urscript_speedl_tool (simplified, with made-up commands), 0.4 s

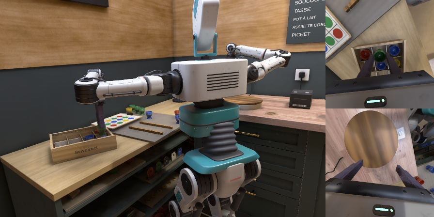R 449 244 1442, 0 100 0, -92 0 -39, 128. L -346 346 1081, 0 100 0, 48 0 -88, 47. Base. Camera 457, -1 25 97, 100 5 0

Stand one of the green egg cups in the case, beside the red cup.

right: speedl(in_tool([0.000, 0.000, 0.000, 0.00, 0.00, 0.00]), a=5)
right: rq_move(0)
left: speedl(in_tool([-0.001, -0.001, 0.104, 0.01, 0.01, 0.02]), a=5)
left: rq_move(182)
set_base([0.000, 0.000, 0.000])
